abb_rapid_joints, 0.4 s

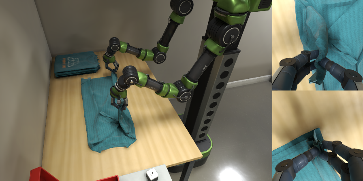R joints 3 14 103 -13 -90 -167, 552 -273 888, -20 -2 -98, -91 37 18, 0, tips 0 -4 143, 12 14 143, -12 9 148. L joints -1 19 106 10 -90 168, 595 188 945, -7 -1 -100, 96 -29 -6, 0, tips 0 9 144, 12 -4 146, -12 -3 146. Torso joints 609. Base. Camera 738 953 1716, -22 -74 -64, -96 28 1
T_ROB_R: MoveAbsJ [2.7,14.2,103.2,-13.4,-90.2,-166.6], vmax, fine, tool0;
T_ROB_R: g_MoveTo 0.0;
T_ROB_R: Set_thumb [0.0,-3.9,142.9];
T_ROB_R: Set_index [11.5,14.5,143.2];
T_ROB_R: Set_middle [-11.5,8.9,147.6];
T_ROB_L: MoveAbsJ [-1.3,19.0,105.9,10.3,-89.7,168.3], vmax, fine, tool0;
T_ROB_L: g_MoveTo 0.0;
T_ROB_L: Set_thumb [0.0,9.3,144.5];
T_ROB_L: Set_index [11.5,-3.6,145.9];
T_ROB_L: Set_middle [-11.5,-2.8,146.3];
Set_torso [609.0];
Set_base [0.0,0.0,0.0];

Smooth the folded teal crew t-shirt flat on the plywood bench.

T_ROB_R: MoveAbsJ [2.5,18.4,96.2,-13.9,-91.2,-166.8], vmax, fine, tool0;
T_ROB_R: Set_thumb [0.0,22.7,124.5];
T_ROB_R: Set_index [11.5,0.7,137.5];
T_ROB_R: Set_middle [-11.5,-20.2,131.4];
T_ROB_L: MoveAbsJ [-1.0,23.7,94.6,10.2,-86.0,168.7], vmax, fine, tool0;
T_ROB_L: Set_thumb [0.0,-22.7,123.9];
T_ROB_L: Set_index [11.5,21.2,131.4];
T_ROB_L: Set_middle [-11.5,23.1,130.3];
